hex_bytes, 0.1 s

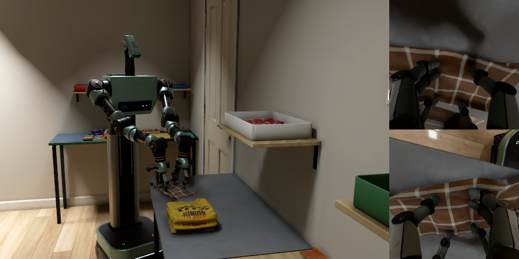R -161 631 1745, 9 99 5, -45 0 89, 49, tips 0 -34 146, 12 33 146, -12 33 146. L -76 631 1803, -9 99 -8, 63 0 -77, 49, tips 0 34 145, 12 -33 146, -12 -32 147. Base. Camera 1413, 0 18 98, 100 -1 0

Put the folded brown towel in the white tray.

7FC7FE7FA8008008009B08008008008008008008008008008057F37F78008008009B8800800800800800800800800800800800800
